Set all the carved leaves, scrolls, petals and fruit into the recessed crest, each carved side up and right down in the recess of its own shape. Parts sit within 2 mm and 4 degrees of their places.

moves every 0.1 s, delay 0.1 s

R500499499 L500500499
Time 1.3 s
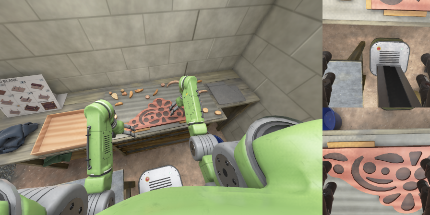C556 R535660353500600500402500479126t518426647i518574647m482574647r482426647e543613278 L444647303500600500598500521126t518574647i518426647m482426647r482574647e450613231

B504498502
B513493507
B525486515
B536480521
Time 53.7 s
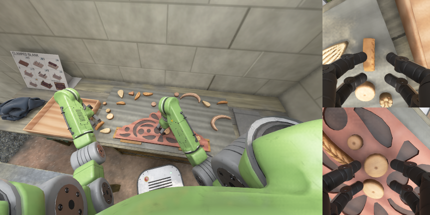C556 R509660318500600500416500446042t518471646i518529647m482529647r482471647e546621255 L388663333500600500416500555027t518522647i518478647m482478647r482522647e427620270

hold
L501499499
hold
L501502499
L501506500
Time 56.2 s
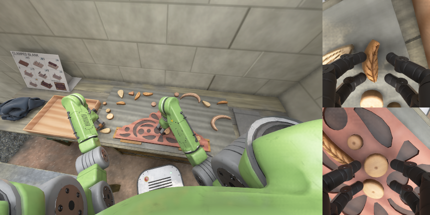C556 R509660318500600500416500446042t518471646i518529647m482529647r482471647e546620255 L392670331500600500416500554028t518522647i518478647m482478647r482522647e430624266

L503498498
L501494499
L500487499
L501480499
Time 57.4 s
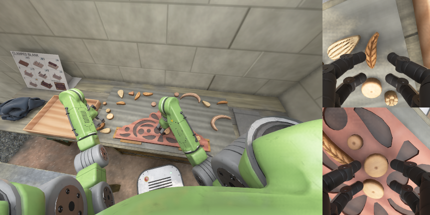C556 R509660319500600500416500446042t518471646i518529647m482529647r482471647e546621255 L395663334500600500409500541037t518527647i518474647m482474647r482526647e431621269

L515497520501473500500
L516498521501471500500
L516500520500472500500
L514501518500475500500
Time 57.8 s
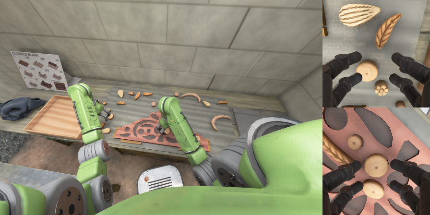C556 R509660318500600500416500446042t518471646i518529647m482529647r482471647e546621255 L401663343500600500400500501043t518530647i518470647m482470647r482529647e431622275

L510501513501481500500
L508501509501486500500
L506501506501490500500
L504500503501494500500
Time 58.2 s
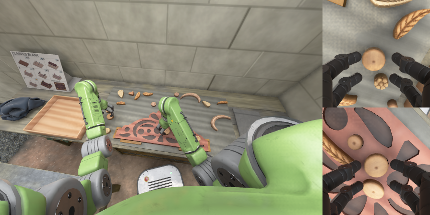C556 R509660318500600500416500446042t518471646i518529647m482529647r482471647e546621255 L405664348499600500403499477043t518530647i518470647m482470647r482530647e432622279

L502499501
hold
hold
hold
L500505499500504500500
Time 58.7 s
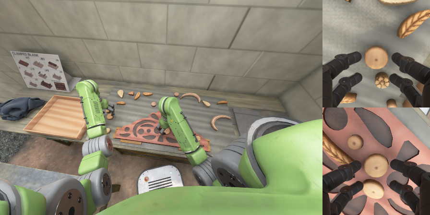C556 R509660318500600500416500446042t518471646i518529647m482529647r482471647e546621255 L405664348500600500403500475043t518530647i518470647m482470647r482530647e432622279

L500511500500508500500
L500513500500508500500
L501513500500506500500
L501512499
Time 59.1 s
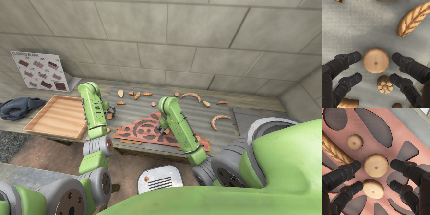C556 R509660318500600500416500446042t518471646i518529647m482529647r482471647e546621255 L405669349500600500401500486043t518530647i518470647m482470647r482530647e432624279

L500510499
L500507499
L500503499
L501501499
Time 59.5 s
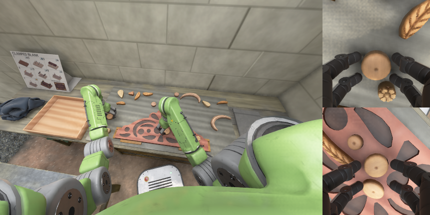C556 R509660318500600500416500446042t518471646i518529647m482529647r482471647e546621255 L405673349500600500401500486043t518530647i518470647m482470647r482530647e432626278

hold
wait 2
L500500499t500494500i500506500m500505500r500495500
L500501499
Lt500494500m500505500r500495500
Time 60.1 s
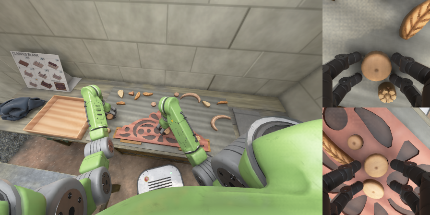C556 R509660318500600500416500446042t518471646i518529647m482529647r482471647e546621255 L405673349500600500401500486038t518527647i518473647m482472647r482528647e433626278

Lt500494500i500506500m500505500r500495500
Lt500498500m500505500r500495500
Lt500497499i500505499m500505499r500496499
Lt500492497i500511496m500511496r500490496
L500498499t500489496i500515495m500515495r500485495
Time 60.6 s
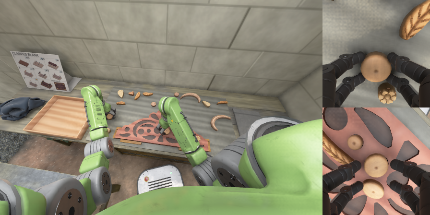C556 R509660318500600500416500446042t518471646i518529647m482529647r482471647e546621255 L405673349500600500401500486031t518523647i518476647m482476647r482524647e433626278

L500492499t500491497i500512496m500511496r500488496
L501484499r500489497
L501478499
R502500500 L502476499
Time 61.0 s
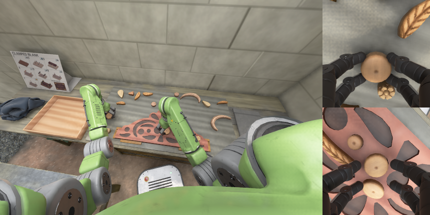C556 R509660318500600500416500446042t518471646i518529647m482529647r482471647e546620255 L405669349500600501401500486029t519522647i518477647m482477646r482523646e432624278

R507500507 L509480497500501500500
R513501515500499500500 L518485494499502499500
R521502524500498500500 L528490490499503500500
R528502533500498500500 L538494487500504500500t500490497i500514495m500513496r500486496
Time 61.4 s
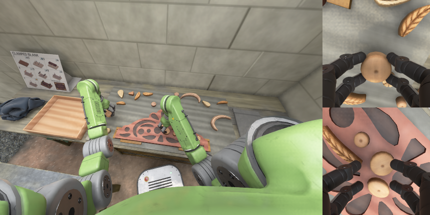C556 R513661323500600500416500445042t518471646i518529647m482529647r482471647e545620258 L411661347500600500401500488029t519522647i518477647m482477646r482523646e436622277

R535503540501497500500 L547497484500505500500t500489496i500516494m500515495r500485495
R541504543501497500500 L553499483500505500500i500517494m500516495r500484495
R546504543501497500500 L555500483499506499500
R548503540501497499500 L555500482499506499500m500515495
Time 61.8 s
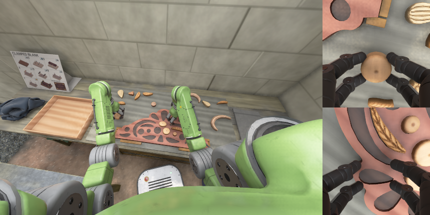C556 R529663341499600499418499442042t518471646i518529647m482529647r482471647e543619270 L431660340499600501400499496028t519522646i518478646m482477646r482523646e445625268

R551501536501497499500 L555500482500506499500
R554499532501496499500 L554500482500505500500
R555499530502496499500 L554500481499505500500
R556499529502497499500 L555501481499506499500
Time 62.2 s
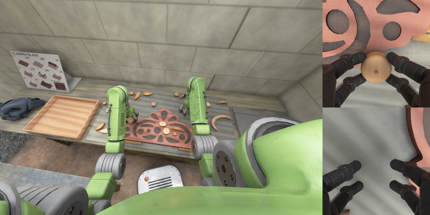C556 R552663357499600499422499438042t518471646i518529647m482529647r482471647e548617284 L455660333499600501400499504028t519522646i518478646m482477646r482523646e452626260

R556499528501497499500 L555502482499506499500
R555499527501497499500 L553502483500506499500
R550499524501497499500 L548504483500505499500
R543499521501498499500 L542504485500504499500
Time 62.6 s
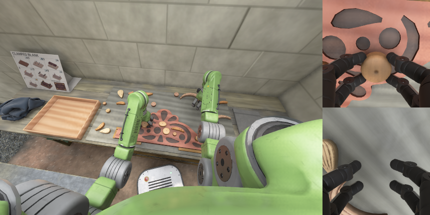C556 R576663369499600499425499434042t518471646i518529647m482529647r482471647e558612297 L479661325499600501401499513028t519522646i518478646m482477646r482523646e457627256

R533499516501498499500 L532503488499504499500
R525499511 L524502491
R516499507501499499500 L515501494500502499500t499491497i500514496m500512497r500486496
R509498504 L508501495t499492498i501511497m501510498r501489497
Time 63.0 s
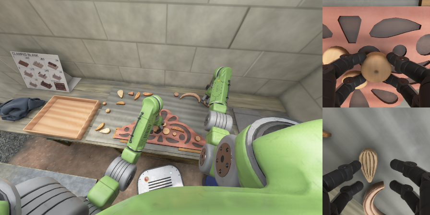C556 R590664376500600499426499432042t518471646i518529647m482529647r482471647e564609304 L492662321499600500402499517028t519522646i518478646m482477646r482523646e460628256

L503500497
Lm501511497
R499499499
hold
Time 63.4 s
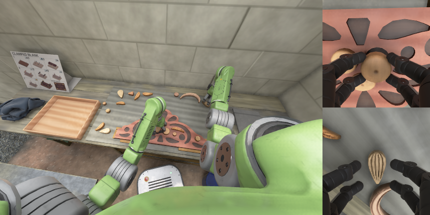C556 R591664377500600500427500432042t518471646i518529647m482529647r482471647e564608305 L494663320500600500402500518029t518522647i518477647m482477647r482523646e461628256

hold
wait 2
R498498498 L498499498
hold
hold
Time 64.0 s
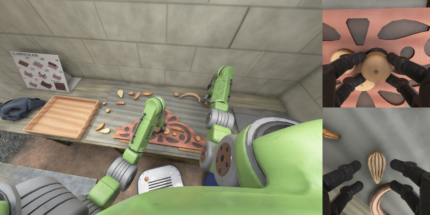C556 R591663377500600500427500432042t518471646i518529647m482529647r482471647e564609305 L493663320500600500402500518029t518522647i518477647m482477647r482523646e460628256

R499499499
hold
R499502499 L499502500
R499507499 L499506500500499500500
R499512499 L499509499
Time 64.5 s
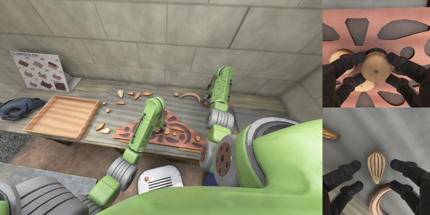C556 R591665377500600500427500432042t518471646i518529647m482529647r482471647e564609305 L493664320500600500402500518029t518522647i518477647m482477647r482523646e460629256

R499513499 L499509499e499504499
R499512499 L499508499e499501498
R499510498 L499508499e499501498
R499508498 L499506499e499501498
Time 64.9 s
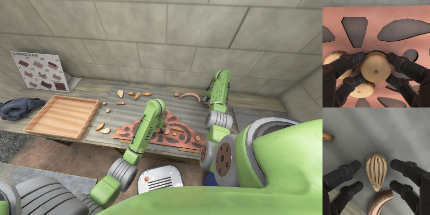C556 R591671377500600500427500432042t518471646i518529647m482529647r482471647e564612304 L493668320500600500402500517029t518522647i518477647m482477647r482523646e460630255

R499506498 L500504499
R499502499 L500502499
hold
Lt500491497i501513496m501512496r501487496
Lt500490496i501515495m501514495r501486495
Lt500488496i501516494m501516495r501484495
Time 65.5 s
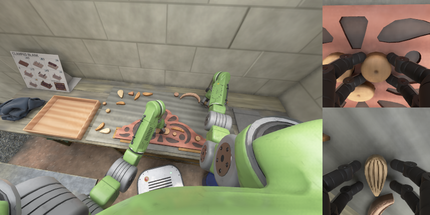C556 R591673377500600500427500432042t518471646i518529647m482529647r482471647e564612304 L493669320500600500402500517028t519522646i518477646m482477646r482523646e460630255

R500500499t500505501i500494500m500494500r500506500 Lt500494499i500508498m500508498r500492498
R499501499t500510501i500488500m500488500r500512500 L499501499t500500501i500500501m500500501r500500501
R499501499t500512500i500488500m500487500r500513500 Lt500501500i500499500m500499500r500501500
Rt500502499i500497499m500497499r500503499 Lt500502500i500498500m500498500r500502500
Rt500505497i500492496m500496497r500504497 Lt500502500i500498500m500498500r500502500
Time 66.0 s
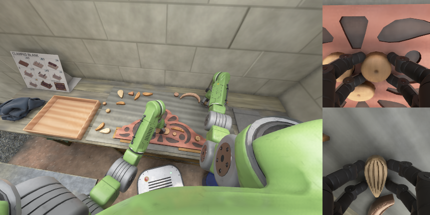C556 R591673377500600500427500432029t518477648i518523648m482519647r482481647e564613305 L493669321500600500402500517031t519523647i518476647m482476647r482524647e460631255

Rt500509496i500485494m500490495r500510495 Lt500503500i500497500m500497500r500503500
Rt500512496i500483494m500487495r500513495 Lt499507500i500494500m500494500r500506500
Rt500510497i500486496m500491497r500509497 Lt499507500i500493500m500493500r500507500
Rt500508498i500489497m500495499r500506499 Lt499506499i500493500m500493500r500507500
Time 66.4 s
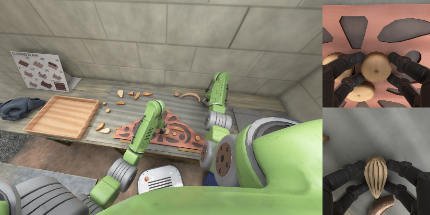C556 R591673377500600500427500432028t518477646i518522646m482518645r482482645e564613305 L493669320500600500402500517038t518528647i518473646m482473646r482527646e460630255

Lm500494500
Rr500506498 Lt500501500i500496501
Rm500494498 Lt501498501
R500495498 L500498498i500498501m500496501
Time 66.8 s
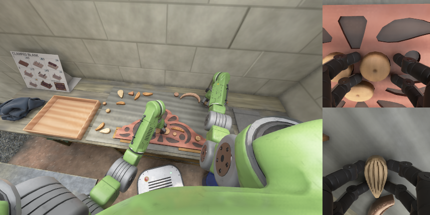C556 R591673377500600500427500432029t518477646i518522646m482518646r482482646e564613304 L493669320500600500401500517047t518532646i518469646m482469646r482532646e460631255

R500487498 L500493498
R499480499e500497501 L500488498t500499500i500501500r500497500e500489500
R499476499 L499484498i500503500m500502500
R495477497500497500500 L494484499500502500500m500504500
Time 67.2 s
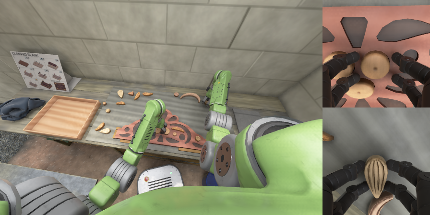C556 R591668377500600500427500432029t518477646i518522646m482518646r482482645e564612304 L493667320500600500402500517045t519530647i518468647m482466647r482532646e460628255

R488482493500494500500 L485487499500505500500
R479487489500490500500 L474491499500510500500
R469492484500485500500t500508497i500487496m500493498 L462495499500516500500
R460495480500480500500t500510497i500486495m500492497r500508497 L451497499500521500500
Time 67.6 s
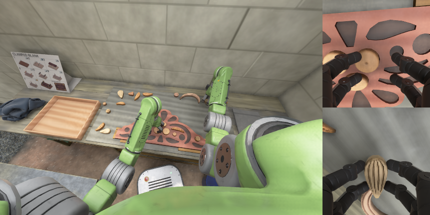C556 R584662374500600501435501424029t518477646i518522646m482518646r482482645e559612299 L485662320500600500404500529043t519530647i518470647m482470647r482530646e456624252

R454498476499477500500t500511496i500484494m500490496r500510496 L443498499500524500500
R451499475499475500500i500483494m500489496r500511496 L439499499500525501500
R451500475500474500500 L438500499501526501500
R450500475499474501500t500511496m500490497r500510497 L438500499501527501500
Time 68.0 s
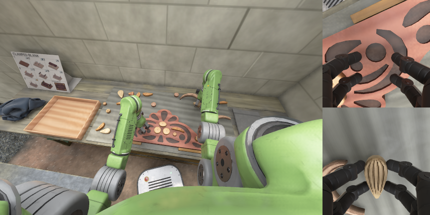C556 R564661364501600501466501406028t518478646i518522646m482518645r482482645e551615287 L460661320501600500421501561043t519529647i518470647m482470647r482530646e450621247

R450500475499475501500 L438500499500526501500
R450501475499475500500 L438501500500526501500
R450502475499474500500 L438502500500526501500
R453503476500475501500 L441503500500525502500
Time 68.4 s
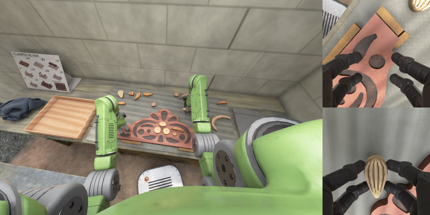C556 R542661353501600500504500400028t518478646i518522646m482518645r482482645e544616277 L433662320501600500451501587043t519529647i518470647m482470647r482530646e446617248

R459504478500479501500 L448504500501522502500
R466504482499483501500 L458505500501518501500
R474503487499486501500 L467505499500514501500
R482503490500490501500t500509497i500486495m500493498r500508498 L476503500500510501500
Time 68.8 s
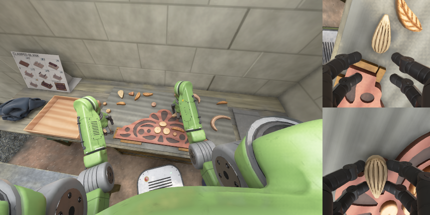C556 R526663345500600500534500406028t518478646i518522646m482518645r482482645e542617271 L412664321501600500481500598043t519529647i518470647m482470647r482530646e441616252

R489502493500494501500t500508498i500488496m500495499r500505499 L486502500501506501500
R494501496 L493501499501504501500
R498499498500499500500
Rt500508497
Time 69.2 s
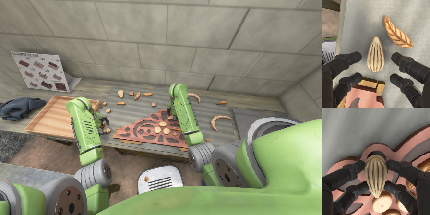C556 R521664343500600500542500409029t518477646i518522646m482518646r482481646e542617270 L406665320501600500490500599043t519529647i518470647m482470647r482530646e440616252

hold
hold
hold
hold
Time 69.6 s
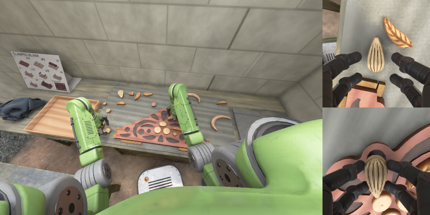C556 R521663342500600500542500409029t518477646i518522646m482518646r482481646e542617270 L406665320500600500490500599043t519529647i518470647m482470647r482530646e440616252

R501500499 L501499500
hold
R501500500 L501499499
hold
hold
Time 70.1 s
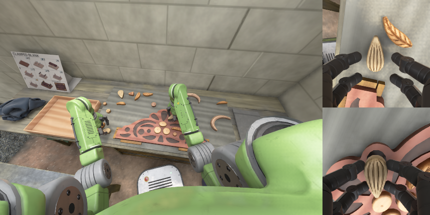C556 R521664343500600500542500409029t518477646i518522646m482518646r482481646e542617270 L406665321500600500490500599043t519529647i518470647m482470647r482530646e440616252

R501503499 L501505499t500498500i500502500m500502500r500498500
R502507499500501500500 L502511498t500496499i500505499m500505499r500496499
R502509499 L502513498t500498500i500502500m500502500r500498500
R501509499 L501512499
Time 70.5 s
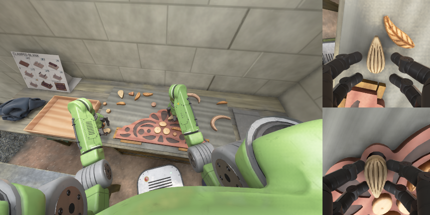C556 R522666343500600500541500409029t518477646i518522646m482518646r482481646e542618270 L407668320500600500490500599038t519527646i518473646m482473646r482528646e441618252

R500508499 L500511499t500501500i500499500
R500507499 L500510499
R500504499 L500507499
R501502499 L501504499
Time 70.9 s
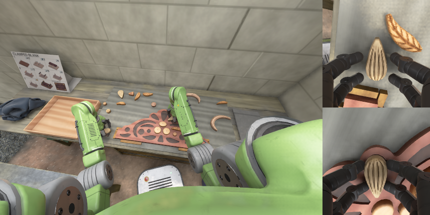C556 R522669343500600500541500409029t518477646i518522646m482518646r482481646e542620269 L407673320500600500490500599039t519528646i518473646m482473647r482528646e441620251

R501501499
L501500500
hold
hold
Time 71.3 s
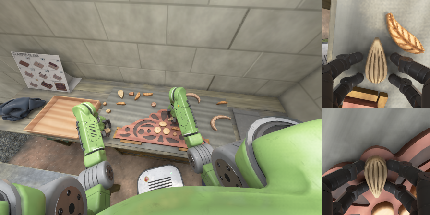C556 R522670343500600500541500409029t518477646i518522646m482518646r482481646e542620269 L407674321500600500490500599039t519528646i518473646m482473647r482528646e441620251

Rt500506498i500491497m500496499r500504499 L500500499t500498500i500502500m500503500r500498500
R500500499t500502499i500497499m500499499r500501499 L500501499t500492500i500508500m500509500r500492500
Rt500499500i500501500m500501500r500499500 Lt500488500i500512500m500511500r500489500
Rt500499500i500501500m500501500r500499500 Lt500499500i500502500m500503499r500498500
Rt500498500i500502500m500502500r500498500 Lt500497498i500507498m500508497r500494498
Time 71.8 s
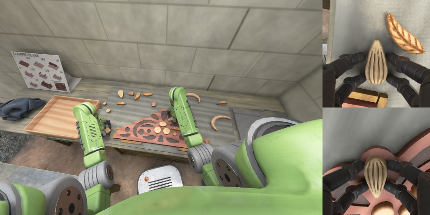C556 R522670343500600500541500409031t518476646i518523646m482519646r482480646e542620269 L407674321500600500490500599025t519520647i518479647m482479647r482521647e441620251

Rt500498500i500503500m500503500r500497500 Lt500492497i500512495m500514495r500488496
Rt500496500i500505500m500504500r500496500 Lt500491497i500513495m500514495r500486495
Rt500498500 Lt500494498i500509497m500509497r500490497
Rt500499500i500504500
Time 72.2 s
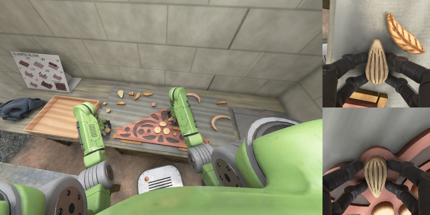C556 R522670343500600500541500409037t518472646i518526646m482522646r482477646e542620269 L407675320500600500490500599023t519520646i518481646m482482646r482521646e441620251

R501499499t500501500i500503500 L500498499t500494498m500509497
R501494499 L500492499r500490497
R500489499i500500501m500503500r500497500 L501484499
R500486499m500504500 L501478499
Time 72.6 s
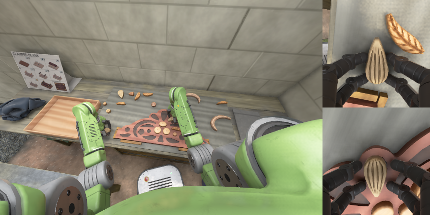C556 R522668342500600500541500409040t518473646i518529646m482524646r482476646e542619269 L407672320500600501489500599023t519520646i518481646m482482646r482521646e441619251

R502484500t500499500 L502477499499499500500
R509486502500501500500m500502501r500498501 L507480501499495500500
R518489506m500501501 L514484504500489500500
R529493510500502500500 L523490507500482500500
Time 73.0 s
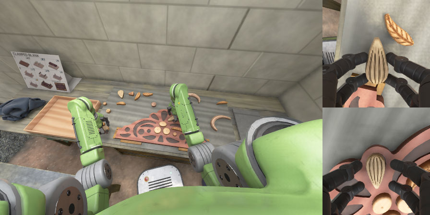C556 R524662344500600500541500409040t518472646i518528647m482528646r482472646e542616271 L409663321500600500484500599023t519520646i518481646m482482646r482521646e441615252

R538496514500503500500 L530494510500475500500
R547498518500503500500 L537497512500469500500t499492497i500511496m500511496r500488496
R553498520500504500500 L542499513500466500500t499491497i500512496m500513496r500487496
R555499520500504500500 L544499514500465499500t500490497i500513495m500514495r500485495
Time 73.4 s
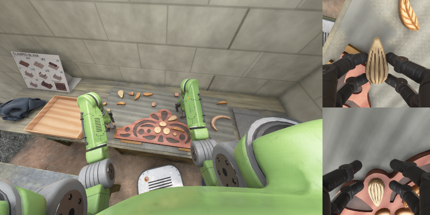C556 R542661351499600500537500407040t518472646i518528647m482528647r482472647e546614276 L423661326499600500446500584023t519520646i518481646m482482646r482520646e444618254

R555499520501504499500 L544499514501464499500
R554500520501504499500 L543500513501464499500r500486495
R554499520500504499500e509499514 L543500513500464499500i500514495e510502513
R555499520500504499500 L543499514500463499500e511498514
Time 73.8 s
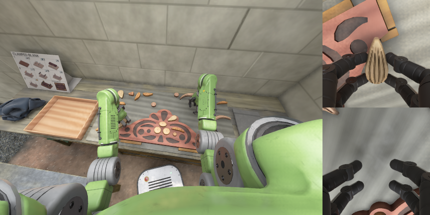C556 R566661360499600500531500405040t518472646i518528647m482528647r482472647e553612286 L442661332499600500410499544023t519520646i518481646m482482646r482520646e448621259

R555499520500504499500 L543499513500464499500e511499514
R554499520501504499500 L543500513500464499500
R554499521501503499500 L542500514500464499500
R554500521501504499500 L542500514501464499500
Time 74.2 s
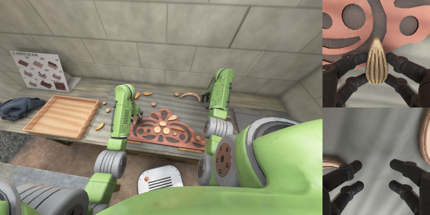C556 R590660369499600499525500403040t518472646i518528647m482528647r482472647e564607299 L462660339500600500401500490023t519520646i518481646m482482646r482520646e454620267

R553501520501504499500 L541502513501464500500
R548501518501503499500 L538502511501467499500e516498515
R541501515501503499500 L533502509501472499500
R531500512501503499500 L525502507500478499500
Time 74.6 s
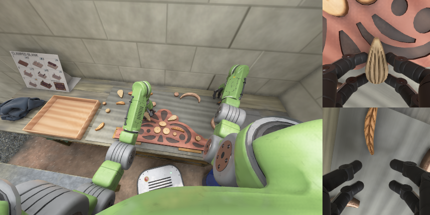C556 R613661377499600499520499402040t518472646i518528647m482528647r482472647e577599310 L479661344499600500419499442023t519520646i518481646m482482646r482520646e460620273

R523500509 L517502505500483499500
R514500506501501499500 L511501503501489499500
R507499503 L506500501501494499500
R503499500 L502499499
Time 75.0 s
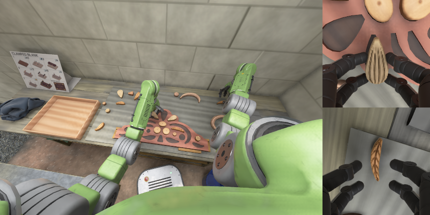C556 R622662381499600499518499402040t518472646i518528647m482528647r482472647e582595315 L487662347500600500434500425023t519520646i518481646m482482646r482520646e463621276

L500499499
hold
hold
L499499499
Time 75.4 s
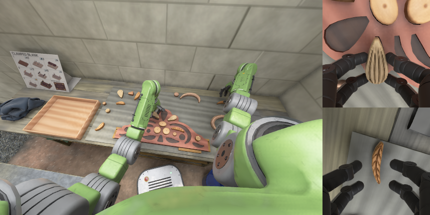C556 R623662381500600500518500402040t518472646i518528647m482528647r482472647e583595315 L487662347500600500434500425023t519520646i518481646m482482646r482520646e463621276

L499499499500499500500
R498498498
R497498498
hold
hold
